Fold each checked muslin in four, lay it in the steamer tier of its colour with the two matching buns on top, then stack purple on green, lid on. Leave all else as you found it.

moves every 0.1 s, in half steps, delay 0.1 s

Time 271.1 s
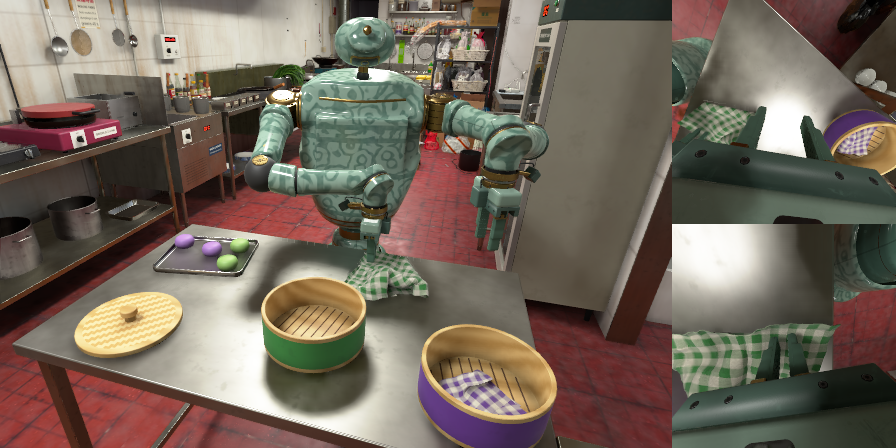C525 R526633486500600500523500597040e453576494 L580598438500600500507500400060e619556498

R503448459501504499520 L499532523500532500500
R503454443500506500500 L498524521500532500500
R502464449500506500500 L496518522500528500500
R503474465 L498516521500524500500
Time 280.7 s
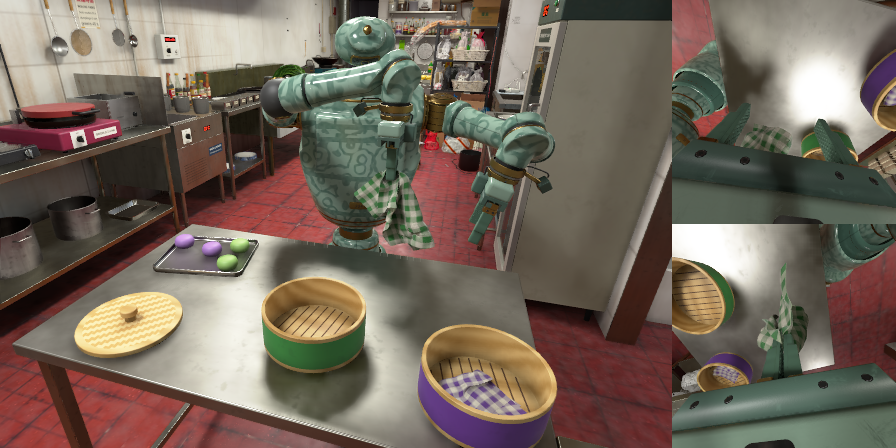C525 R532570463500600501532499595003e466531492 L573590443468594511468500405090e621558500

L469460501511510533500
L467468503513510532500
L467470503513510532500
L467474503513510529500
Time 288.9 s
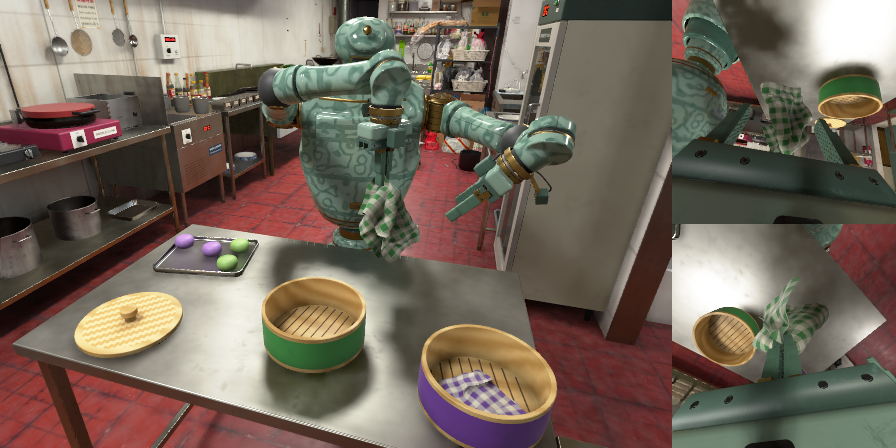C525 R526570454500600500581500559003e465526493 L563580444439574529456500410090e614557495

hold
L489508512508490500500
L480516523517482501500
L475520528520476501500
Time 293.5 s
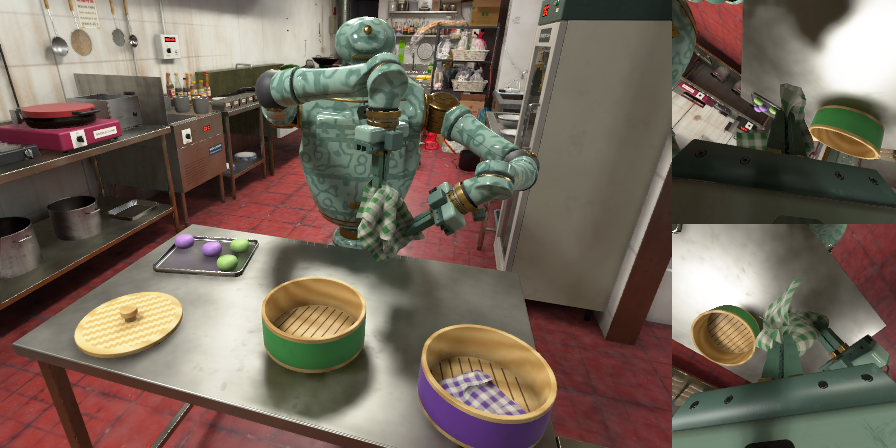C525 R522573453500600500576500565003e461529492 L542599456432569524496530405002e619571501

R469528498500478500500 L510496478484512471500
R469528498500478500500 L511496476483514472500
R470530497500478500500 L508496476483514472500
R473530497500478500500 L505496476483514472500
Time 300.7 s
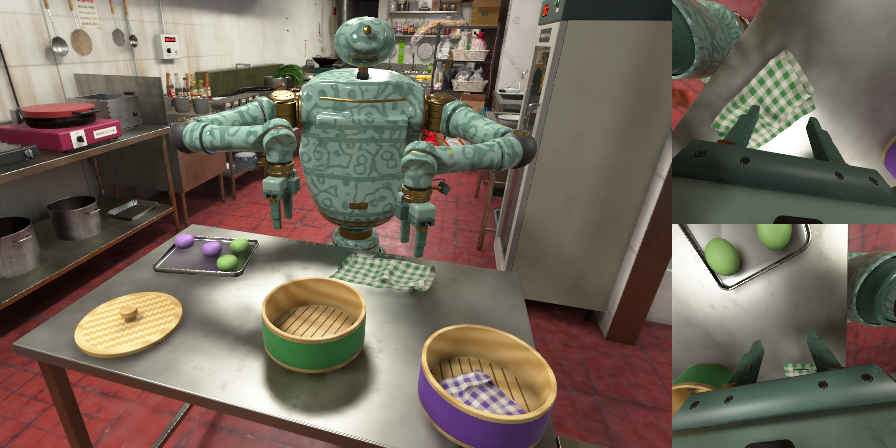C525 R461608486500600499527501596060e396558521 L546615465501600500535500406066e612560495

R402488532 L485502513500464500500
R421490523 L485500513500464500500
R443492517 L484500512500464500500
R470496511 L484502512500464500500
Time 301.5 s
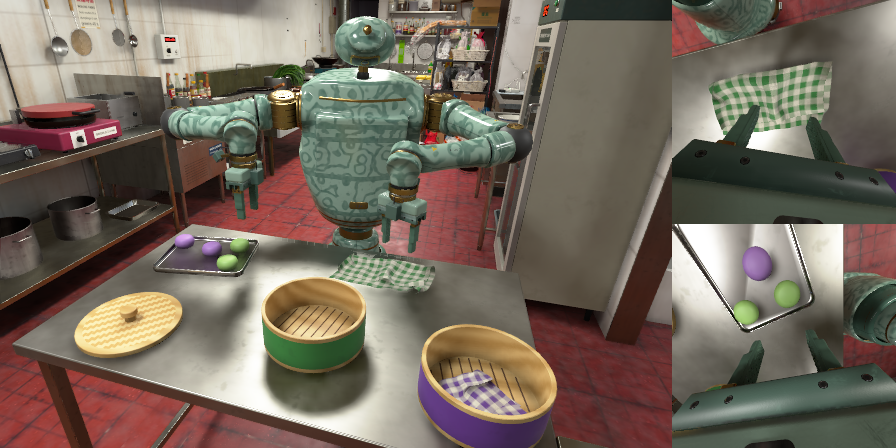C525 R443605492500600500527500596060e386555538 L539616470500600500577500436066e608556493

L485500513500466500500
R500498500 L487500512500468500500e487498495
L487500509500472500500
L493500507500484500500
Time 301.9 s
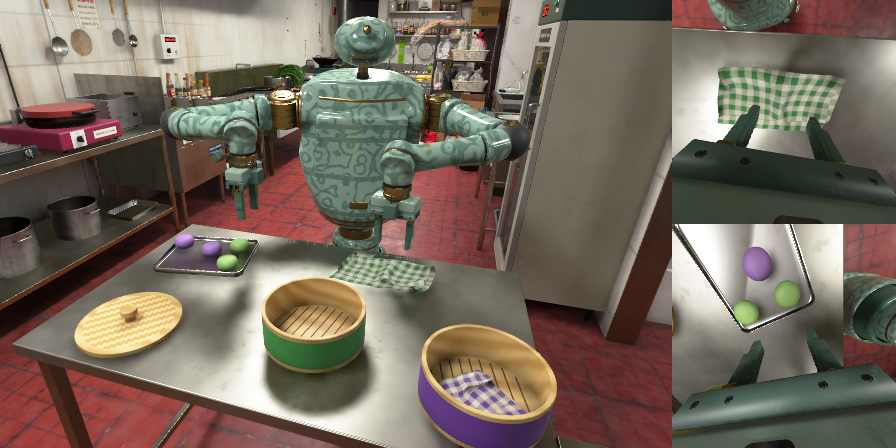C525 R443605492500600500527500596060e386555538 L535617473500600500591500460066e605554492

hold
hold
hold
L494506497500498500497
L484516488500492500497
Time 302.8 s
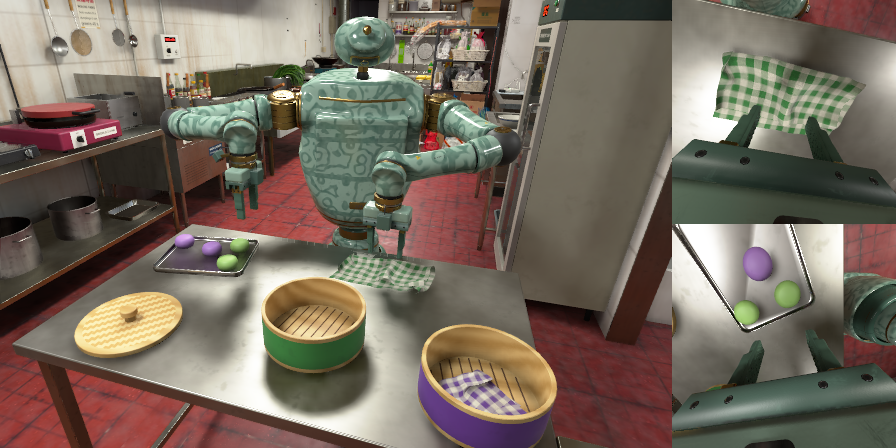C525 R442605492500600500527500596060e386555538 L530626470501600501595500468063e598561490

L499546501
L500540503
L500528500
L500516500
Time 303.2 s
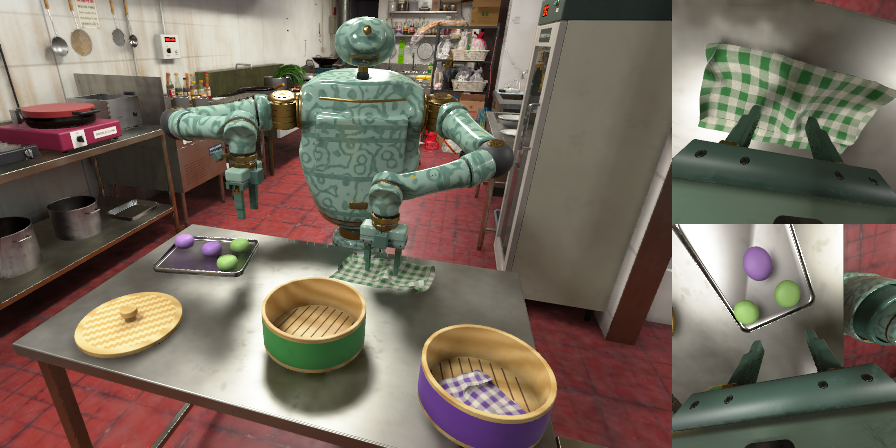C525 R443605492500600500527500596060e386555538 L530636469500600500595500468063e597567491

L501508501
L501506501
L501506501
hold
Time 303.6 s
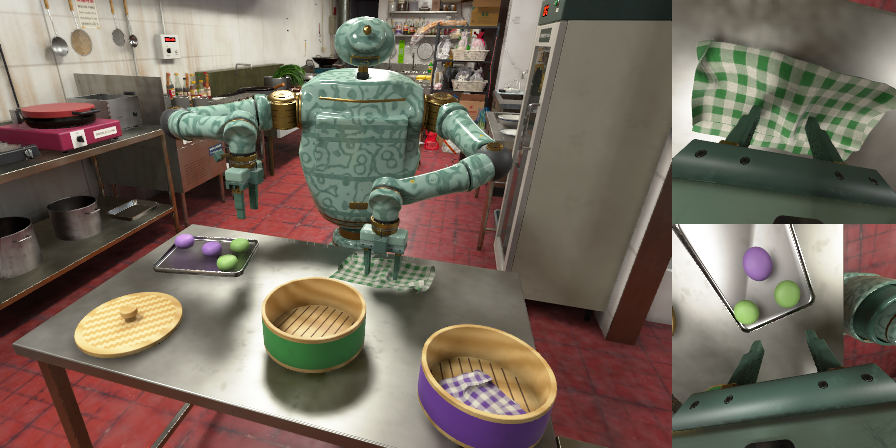C525 R442605492500600500527500596060e386555538 L530637469500600500595500468063e597567491

R500500500
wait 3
L501504501501498499490
L501504504501498499490
L501506504500500500490
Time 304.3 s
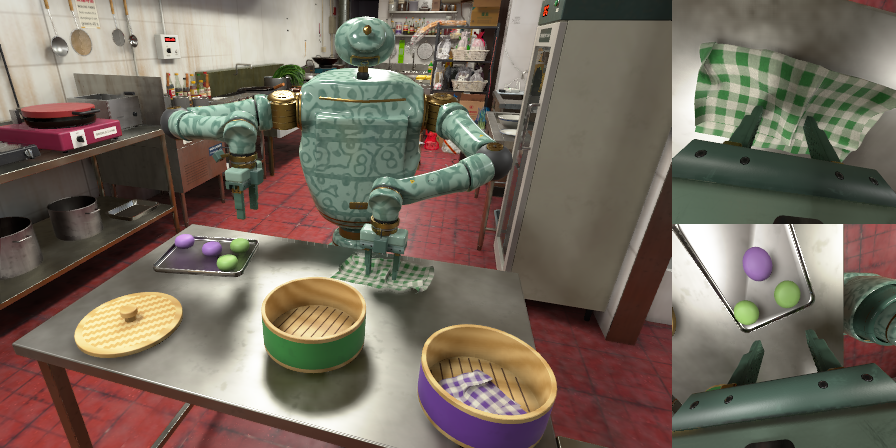C525 R442605492500600500527500596060e386555538 L530637469500600500595500469053e597567491

L503506503500502500490
L504504504501500499490
L503504506501500499490
L501506504500500500490
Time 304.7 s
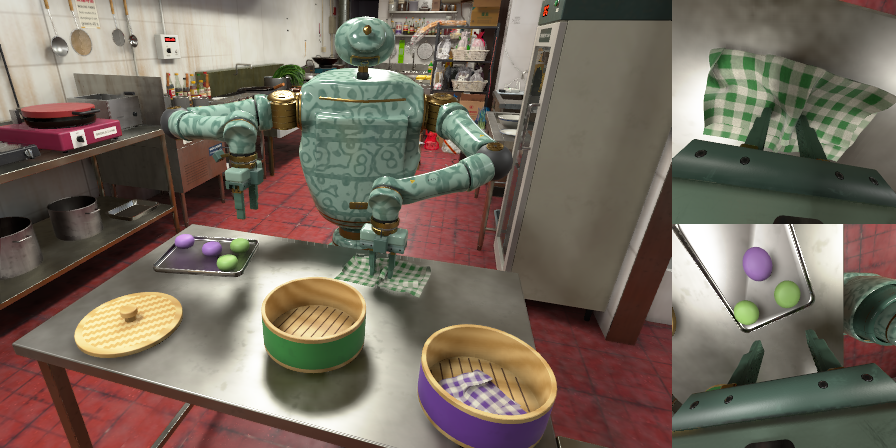C525 R442605492500600500527500596060e386555538 L530637470500600500595500469033e598567491

L503506503500500500490
L503506503501500499490
L501504501501500499490
L501504501501500499492
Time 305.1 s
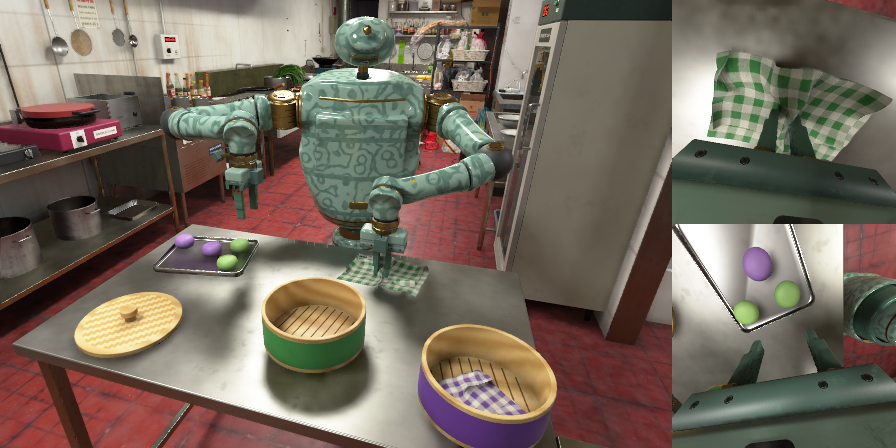C525 R442605492500600500527500596060e386555538 L530637470500600500595500469014e598567491

L503506500500500500493
hold
L501504501500500500495
hold
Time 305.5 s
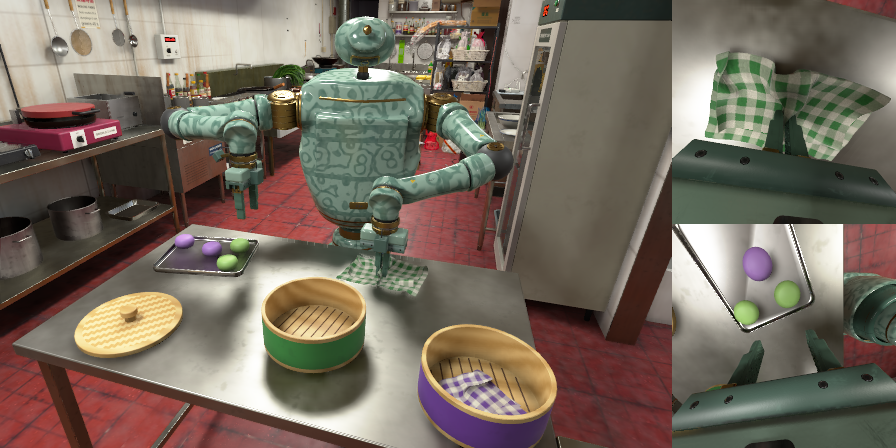C525 R442605492500600500527500596060e386555538 L530637470500600499595500469002e598567491

hold
L499486499
L499472496
L497462494501500499500
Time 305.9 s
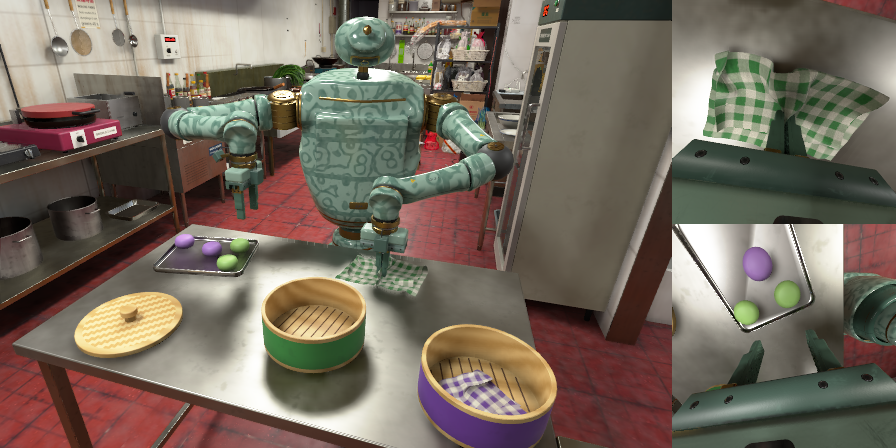C525 R442605492500600500527500596060e386555538 L530635470500600499595500469002e598565491

L499458496
L499458493
L497464494
L499478499
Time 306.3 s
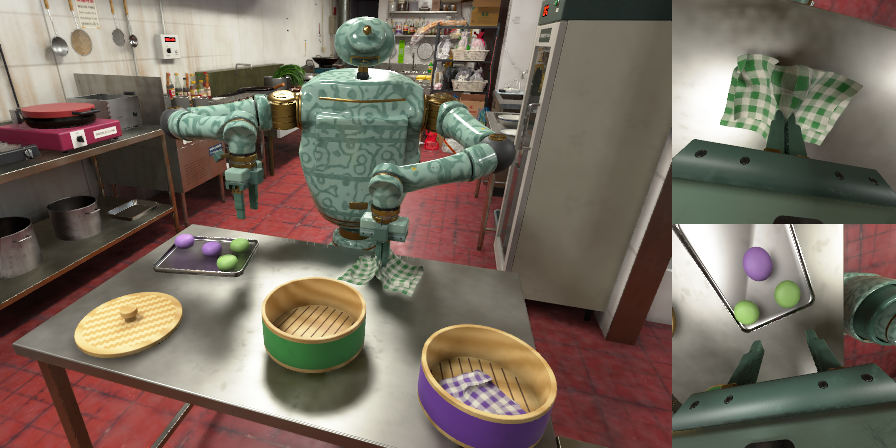C525 R442605492500600500527500596060e386555538 L530627468500600500595500469002e598560490

L500492500
hold
hold
L500480500
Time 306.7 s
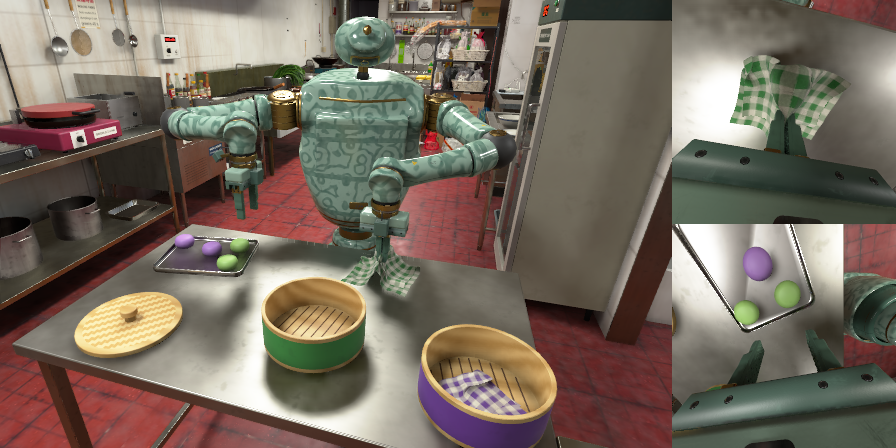C525 R442605492500600500527500596060e386555538 L530625468500600500595500469002e597559490

L500458497
L500444494501502501500
L499436493
L499430493500500500500
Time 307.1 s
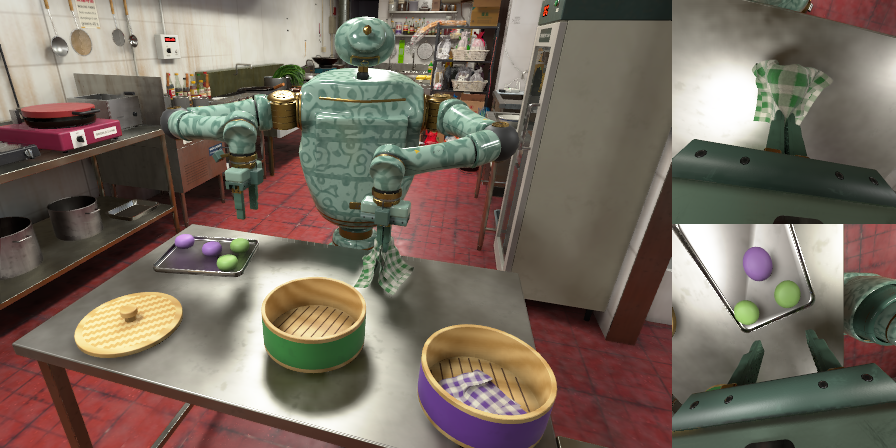C525 R442605492500600500527500596060e386555538 L529614467499600501595501468002e598552489

L502428493
L503428492
L505428487
L505436490
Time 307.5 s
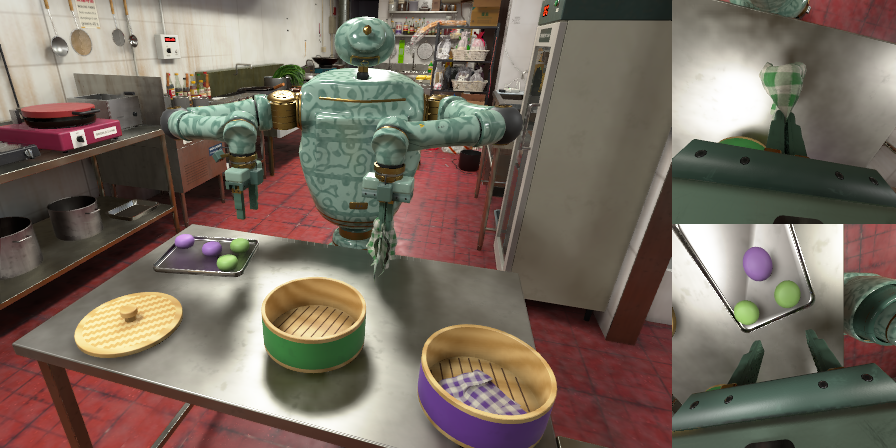C525 R442605492500600500527500596060e386555538 L530598465500600500595500468002e598542490

L505450493
L503472497
L501490499
hold
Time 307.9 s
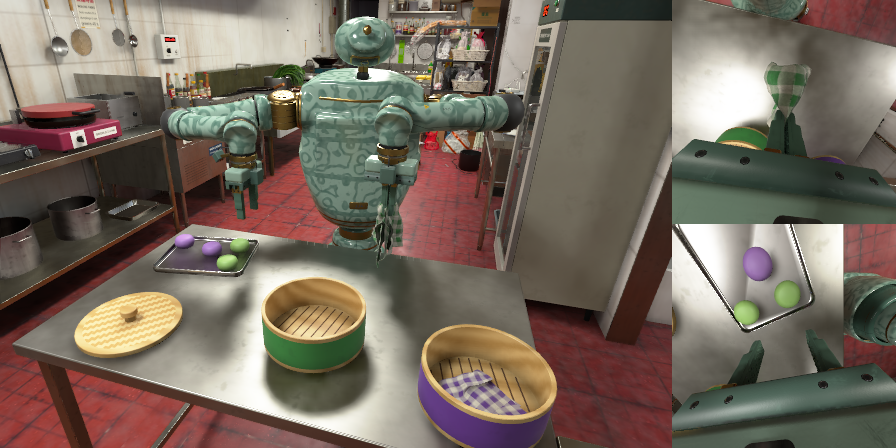C525 R442605492500600500527500596060e386555538 L531591464500600501595500468002e598537490

hold
hold
hold
hold
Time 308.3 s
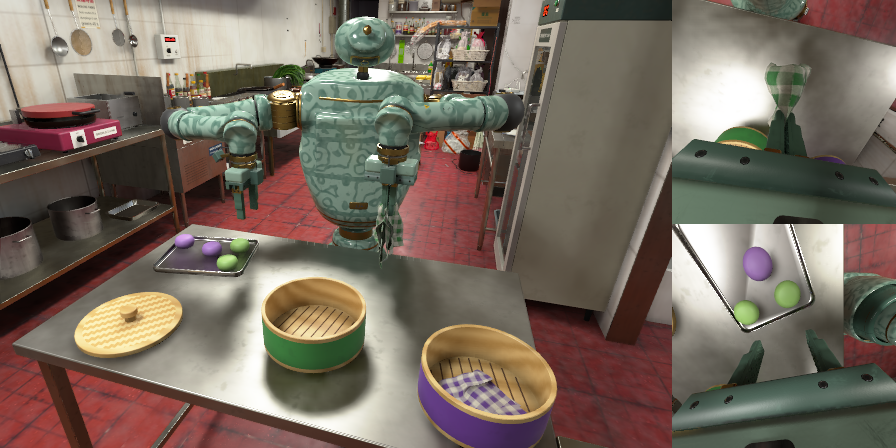C525 R442605492500600500527500596060e386555538 L531591464500600501595500468002e598537490

hold
hold
hold
hold
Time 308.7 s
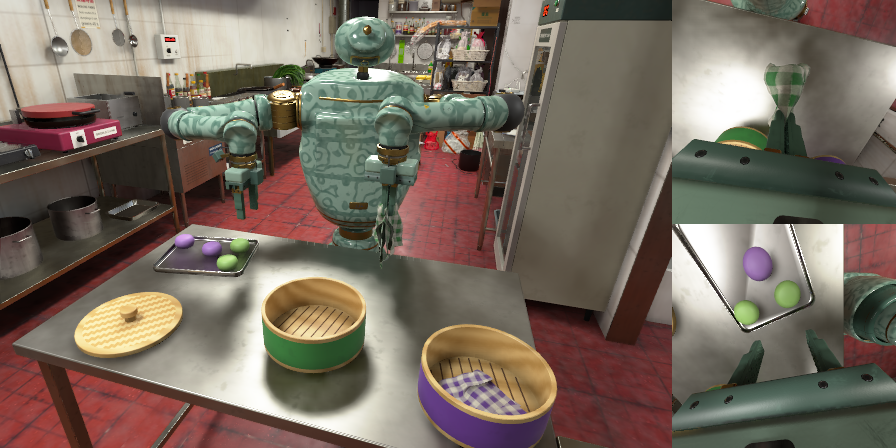C525 R442605492500600500527500596060e386555538 L531592464500600501595500468002e598537490

hold
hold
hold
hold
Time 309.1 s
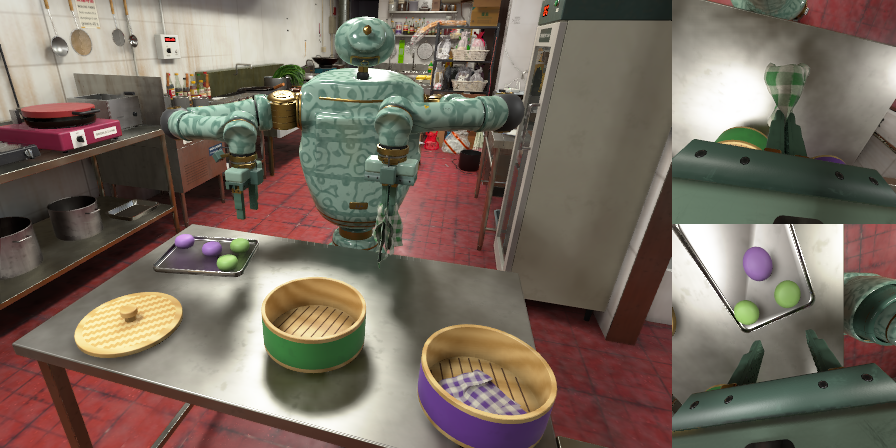C525 R442605492500600500527500596060e386555538 L531592464500600501595500468002e598537490

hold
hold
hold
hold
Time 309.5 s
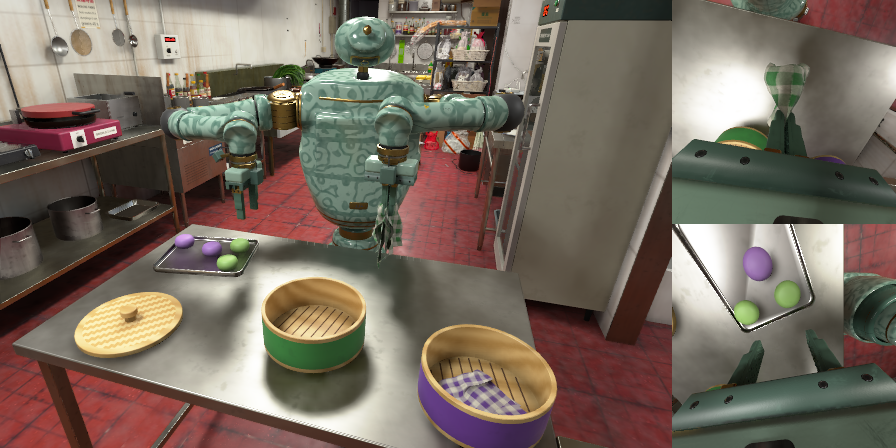C525 R442605492500600500527500596060e386555538 L531592464500600501595500468002e598537490

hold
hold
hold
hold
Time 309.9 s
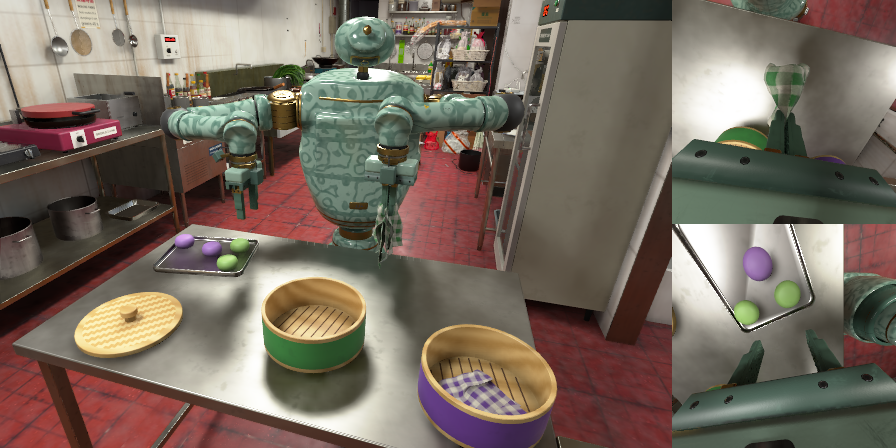C525 R442605492500600500527500596060e386555538 L531592464500600501595500468002e598537490

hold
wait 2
B500500499
B501500493
B502499484
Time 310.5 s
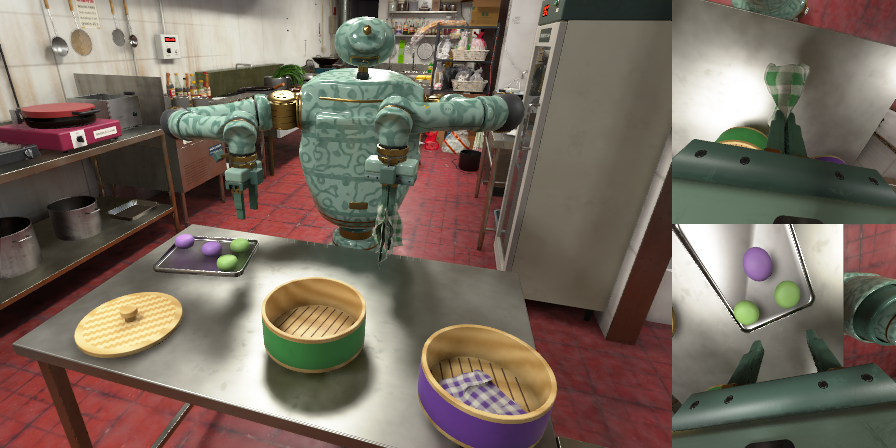C525 R442605492500600500528500596060e386555539 L530592463500600501595500468002e597537490

L499500501 B503499474
B504499465
B506498455
B507498447
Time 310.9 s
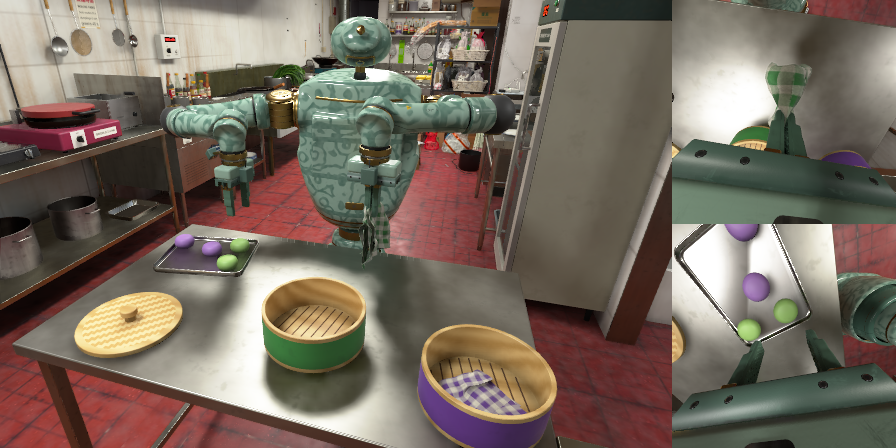C525 R432605499500600500537500593060e381555551 L516592461500600501591500458002e586537480

B507498440
B508497433
B509497429
B509497425
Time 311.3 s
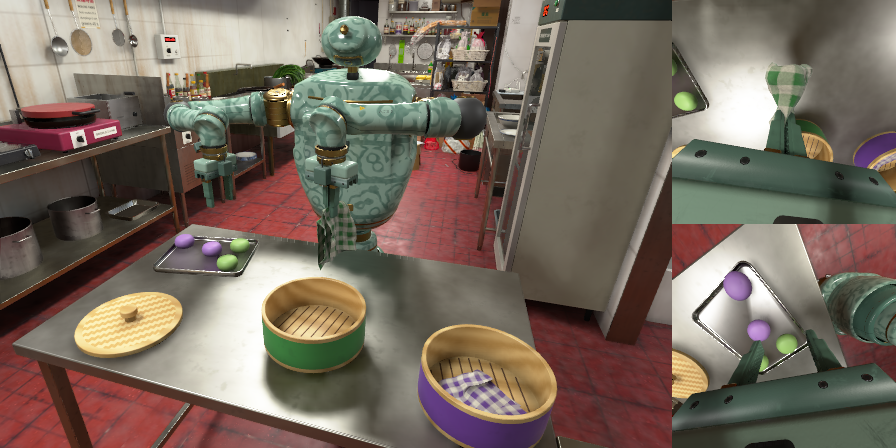C525 R414605515500600500555500583060e375555576 L490592461500600501581500441002e562537466

B509496422
B510496419
B510497420
B509497422
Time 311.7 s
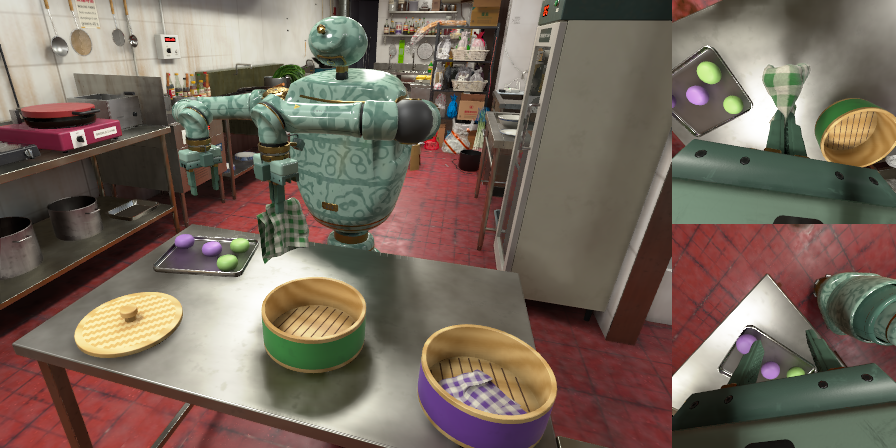C525 R398605538500600500574500568060e375555607 L458592468500600501564500423002e530537455

B509497425
B509497428
B508497433
B507497439
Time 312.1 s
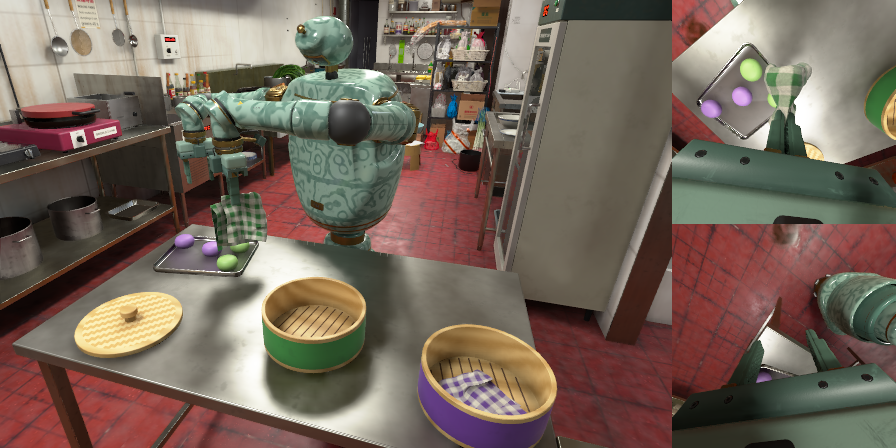C525 R389605562500600500587500550060e381555634 L432592480501600500546500411002e499537452

B506497446
B506498455
B505499463
B503499472
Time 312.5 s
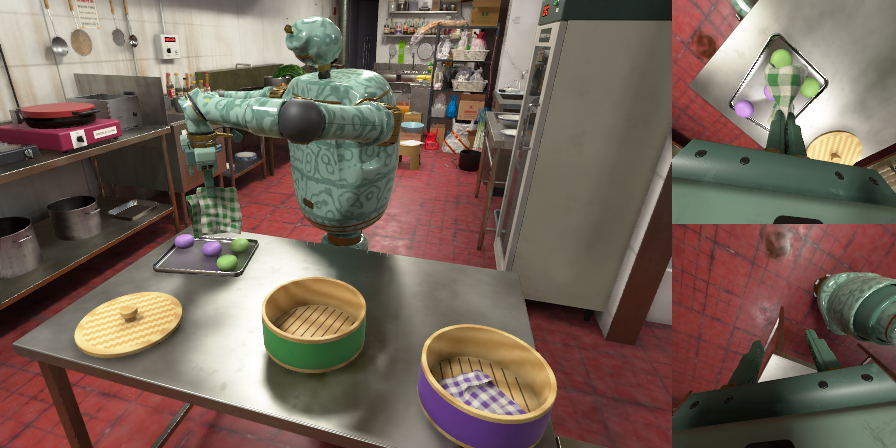C525 R385605578500600500593500537060e388555651 L417592491501600500532500405002e479537454

B502499483
B501500492
hold
hold
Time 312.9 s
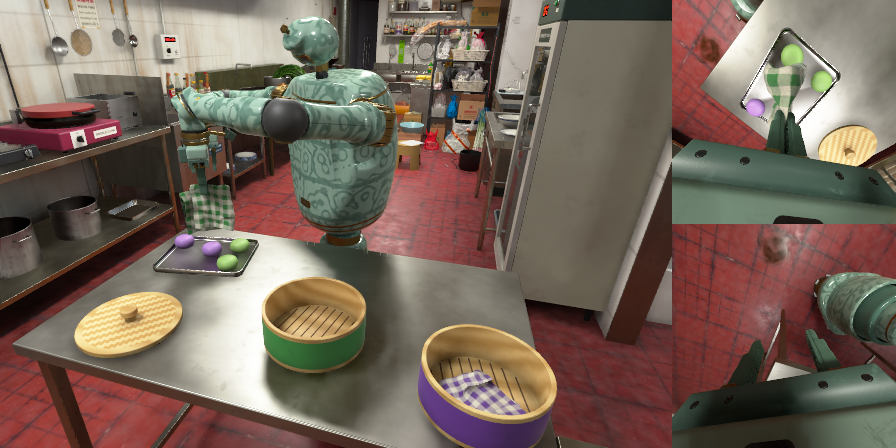C525 R385605582500600500594500534060e390555655 L413592494501600500529500404002e474537455

hold
hold
hold
hold
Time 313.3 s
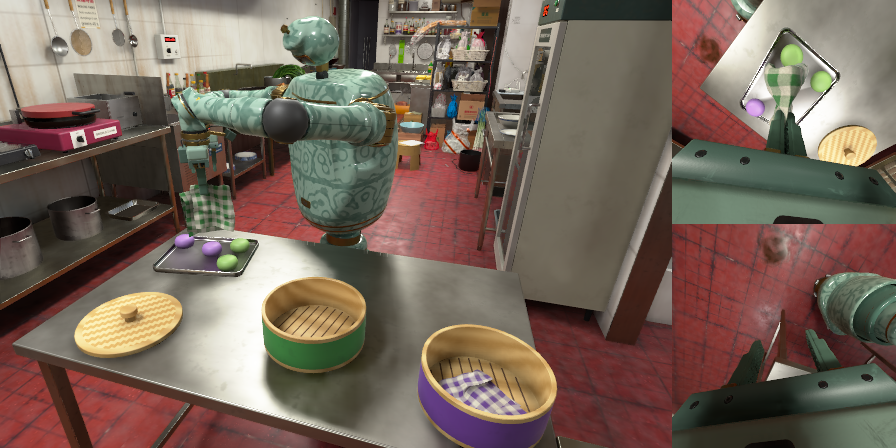C525 R385605582500600500594500534060e390555655 L414592494500600500529500404002e474537455

hold
L518500487
L537502472
L559504455
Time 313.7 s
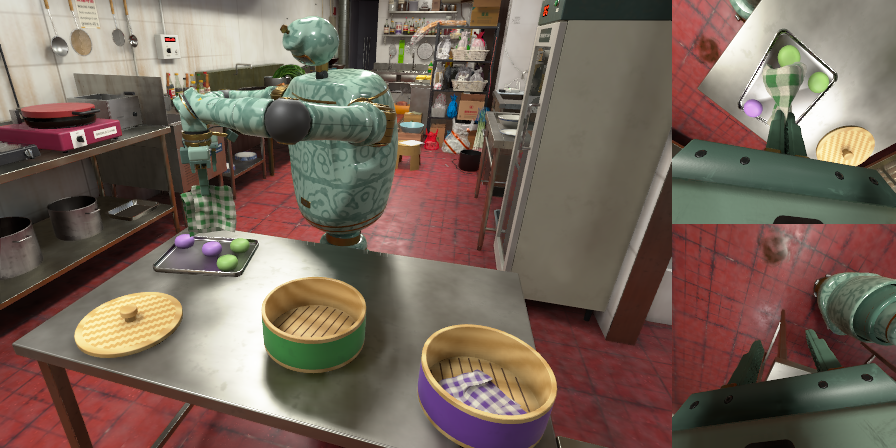C525 R385605582500600500594500534060e390555655 L417592491500600500529500404002e478537452

L574506441
L582506436
L584506435
L584506435
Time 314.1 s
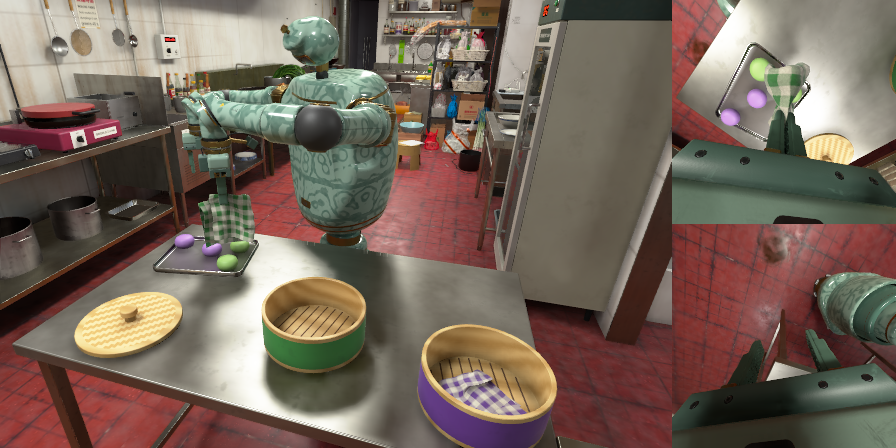C525 R385605582500600500594500534060e390555655 L434594478500600500529500404002e497539441

L582506436
L584506435
L583508433
L583508433
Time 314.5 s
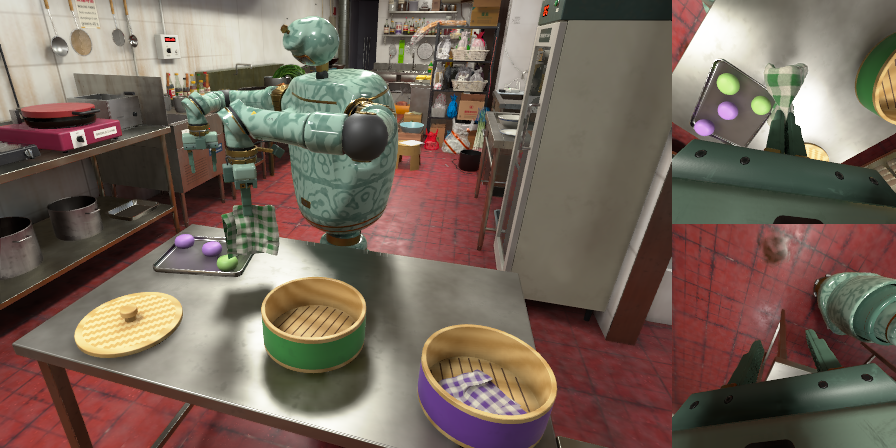C525 R385605582500600500594500534060e390555655 L450595465500600500529500404002e513541436

L581506435500502500500
L581506435
L578506440
L563504451
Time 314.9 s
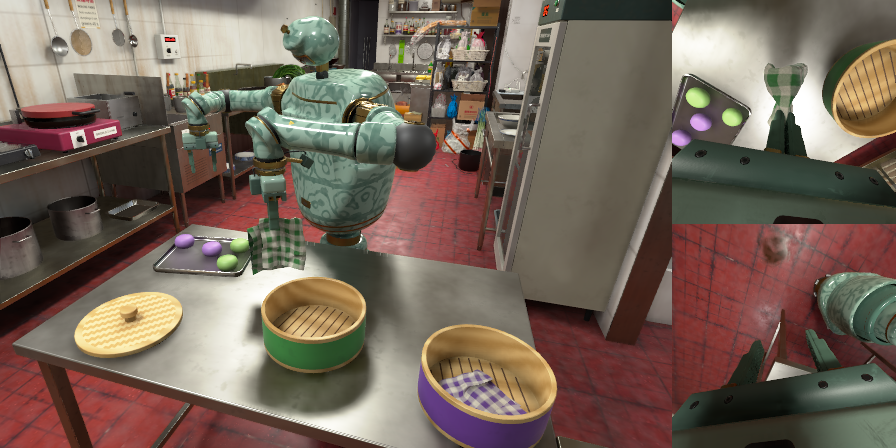C525 R385605582500600500594500534060e390555655 L469597450499600500529501404002e541546437

L546504464
L524502481
hold
hold
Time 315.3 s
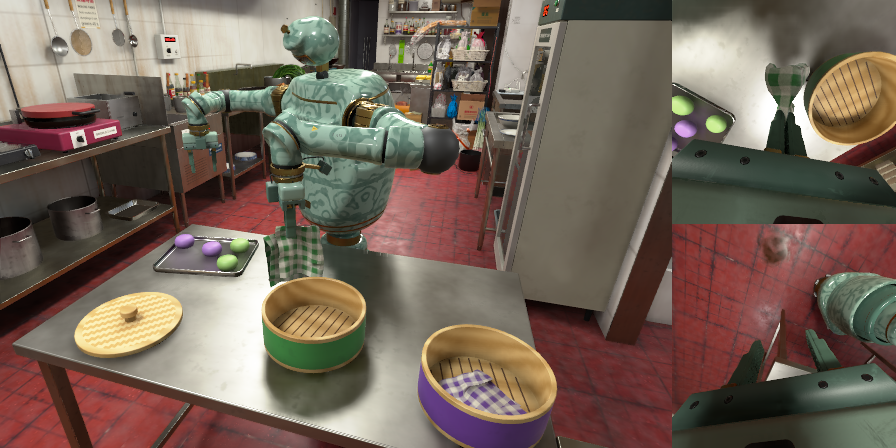C525 R385605582500600500594500534060e390555655 L475597445500600500529500404002e547547439

hold
hold
hold
hold
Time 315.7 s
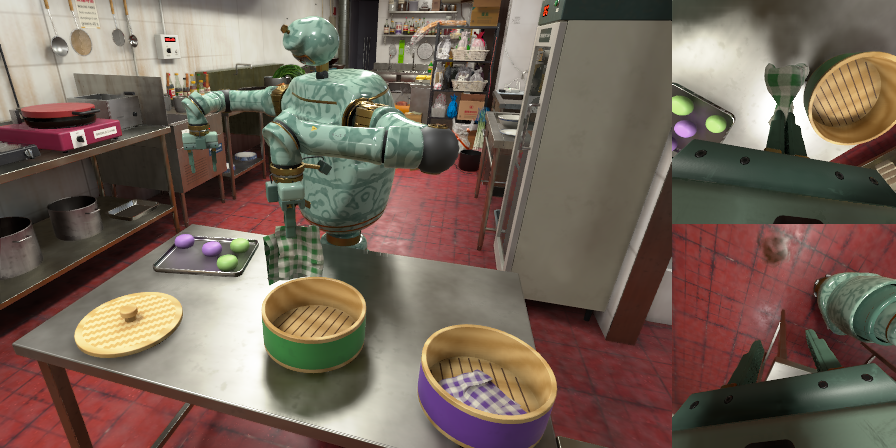C525 R385605582500600500594500534060e390555655 L475597445500600500529500404002e547547439

hold
hold
hold
hold
